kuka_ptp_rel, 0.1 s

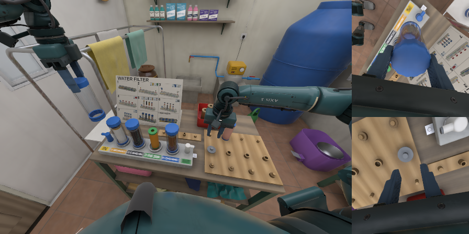R joints 91 61 -99 116 -92 82 -96, 403 -259 153, 0 1 -100, 49 87 1, 34. L joints 116 32 -100 69 -71 102 128, 541 217 378, 0 0 -100, 100 1 0, 57. Torso joints 464. Base. Head -13 42. Camera 111 -19 559, 72 -16 -67, -22 -98 0

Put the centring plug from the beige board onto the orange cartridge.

R: PTP_REL {A1 -1.70, A2 0.22, A3 -0.73, A4 -0.40, A5 -1.64, A6 -1.73, A7 -0.29}
L: PTP_REL {A1 0.01, A2 0.04, A3 0.00, A4 0.05, A5 0.00, A6 0.00, A7 0.01}
L: GRIP(47.2)
